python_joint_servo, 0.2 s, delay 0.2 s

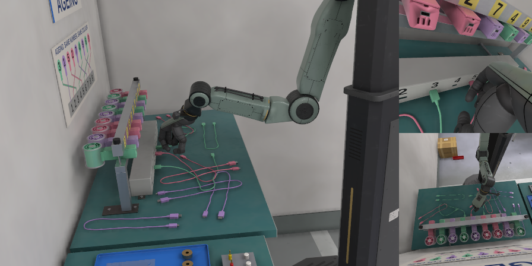R joints -58 10 98 -21 -78 48, 420 445 57, -6 12 -99, 98 20 -3, 11, tips 22 35 129, 23 77 130, 8 52 89, -13 49 80. Torso joints 699. Base. Camera -868 1088 713, 80 -47 -38, -53 -84 -7
arm.servo_j([-1.007, 0.167, 1.710, -0.359, -1.359, 0.834])
arm.gripper.move(0.011)
arm.move_thumb(0.022, 0.035, 0.129)
arm.move_index(0.023, 0.077, 0.130)
arm.move_middle(0.008, 0.052, 0.089)
arm.move_ring(-0.013, 0.049, 0.080)
torso.move(0.699)
base.move(0.000, 0.000, 0.000)

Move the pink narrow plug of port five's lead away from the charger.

arm.servo_j([-0.875, 0.151, 1.748, -0.110, -1.283, 0.194])
arm.move_middle(0.007, 0.052, 0.089)
